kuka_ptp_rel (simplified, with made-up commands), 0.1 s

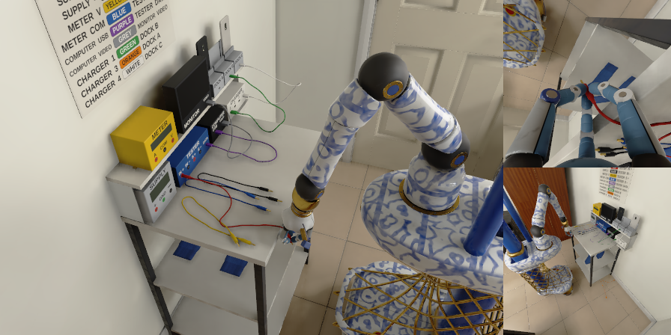R joints -42 36 -8 128 -26 10 60, 401 188 780, 20 -6 -98, 98 2 20, 7, tips 0 -10 146, 10 6 146, -11 6 146. Torso joints 513. Base. Camera 180 912 1749, 31 -67 -67, -92 -38 -4

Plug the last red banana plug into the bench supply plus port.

PTP_REL {A1 -0.41, A2 -0.69, A3 -0.17, A4 0.45, A5 0.43, A6 0.17, A7 0.56}
GRIP(0.0)
SET_middle({middle_x 1.2, middle_y -0.4, middle_z -0.9})
